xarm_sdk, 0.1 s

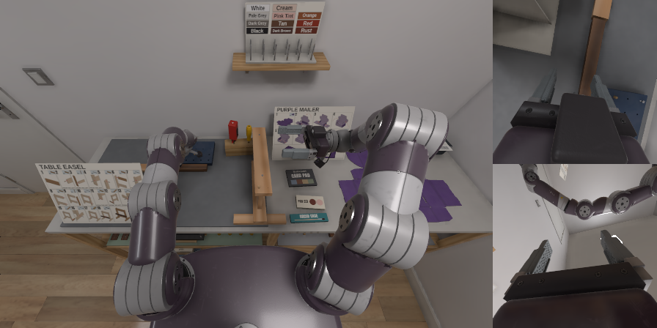R 420 -132 452, 2 100 1, -100 2 7, 94. L 591 349 110, 2 53 -84, 100 -1 1, 67. Base. Head -1 53. Camera 17 -10 873, 60 -1 -80, -2 -100 -1
right.set_servo_cartesian([419.5, -132.5, 451.8, 77.4, 86.1, 166.3])
right.set_gripper_position(848)
left.set_servo_cartesian([591.3, 348.9, 110.4, 179.0, -32.3, 90.2])
left.set_gripper_position(607)
base.move(0.0, 0.0, 0.0)
head.move(-1.3, 53.0)

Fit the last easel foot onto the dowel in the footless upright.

right.set_servo_cartesian([420.0, -128.1, 452.1, 81.5, 86.2, 170.4])
left.set_servo_cartesian([591.4, 352.1, 108.8, 179.0, -32.0, 90.2])
base.move(5.1, 29.7, -0.1)
